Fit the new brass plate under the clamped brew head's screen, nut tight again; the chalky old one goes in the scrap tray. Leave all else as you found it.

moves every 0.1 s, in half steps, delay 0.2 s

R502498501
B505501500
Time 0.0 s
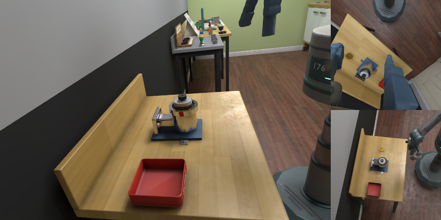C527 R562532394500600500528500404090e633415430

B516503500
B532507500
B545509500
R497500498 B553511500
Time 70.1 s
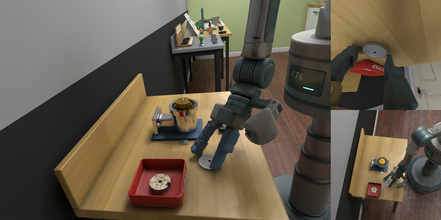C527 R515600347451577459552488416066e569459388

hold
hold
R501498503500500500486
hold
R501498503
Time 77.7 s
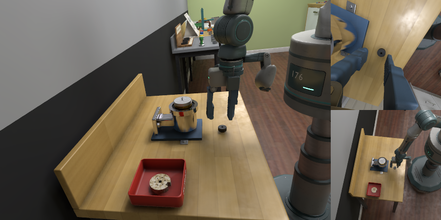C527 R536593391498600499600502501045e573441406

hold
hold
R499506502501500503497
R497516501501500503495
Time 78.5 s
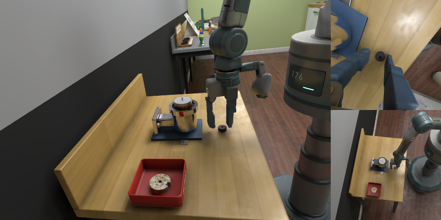C527 R535599391500600500600500503039e569446405

R499512502
R496506499
hold
hold
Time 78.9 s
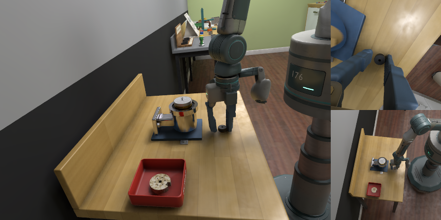C527 R534602391500600500600500503035e567449405

hold
R502498501499500502466
hold
R501498503500500500500
hold
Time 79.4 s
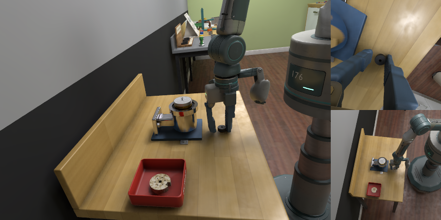C527 R534602391499600500600501504035e567449405

hold
hold
hold
hold
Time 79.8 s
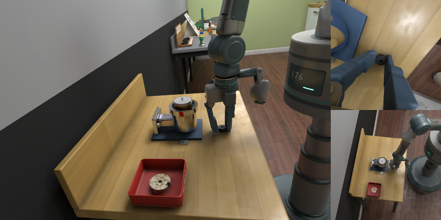C527 R534602391500600500600500503026e567449405

R502476501500490500500
R499450504500476500500
R489420510500450500500
R478406515500428500500
R462404518502412501500
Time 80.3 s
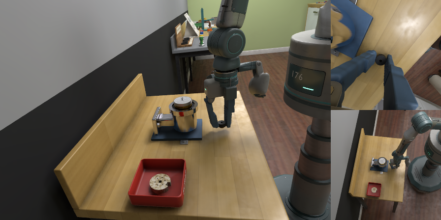C527 R533594392499600500598501521026e571443407

R448414521502408501500
R433426523503406499500
R420436527503406499500
R410450527500412500500
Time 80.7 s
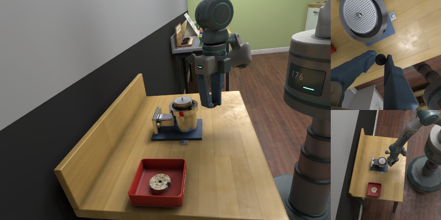C527 R523576396499600500566500575026e577434414

R409464526500424500500
R426486521502444501500
R451502513501464503500
R480506506501484503500
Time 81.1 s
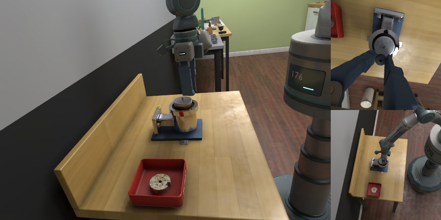C527 R505568401501600500518500598026e572438418

R494500501
hold
R503498499500500500500
hold
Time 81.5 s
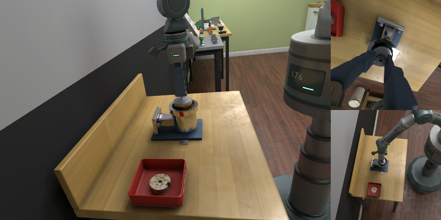C527 R502569402499600500511500599026e570439419

hold
R502500501
R503502499
R503504499
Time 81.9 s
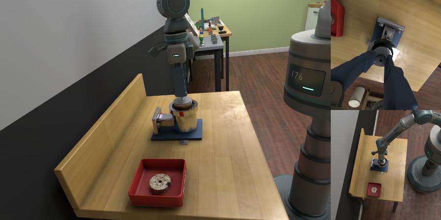C527 R502570402500600500511500599026e570440419

R503506499
R503508502
R502508501
R502506501
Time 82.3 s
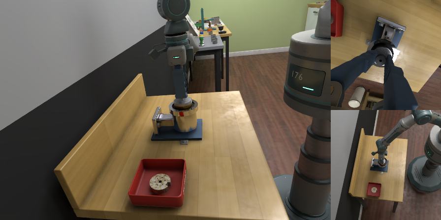C527 R502571402500600500511500599026e569440418

R503502499
hold
hold
R508502498499546502500
R512502496499594502500
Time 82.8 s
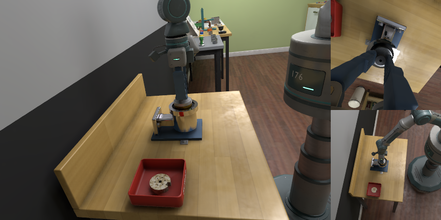C527 R502572402500600500511500599026e569441418

R514502493500622500500
R514502490498626499500
R510502488497628501500
R509502487497628501500
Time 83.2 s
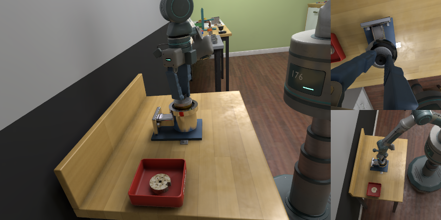C527 R504572401500600501576500565026e570440417

R504502486497628501500
R501502484497626501500
R498502484499626502500
R494502487499628502500
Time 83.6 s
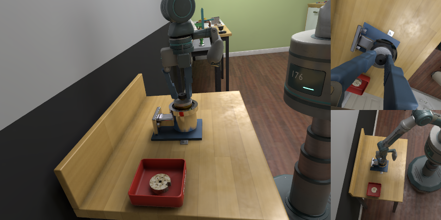C527 R505572398501600501598500482026e570440416

R492502487498628503500
R489502491498628503500
R487502494499628502500
R486502496499628502500
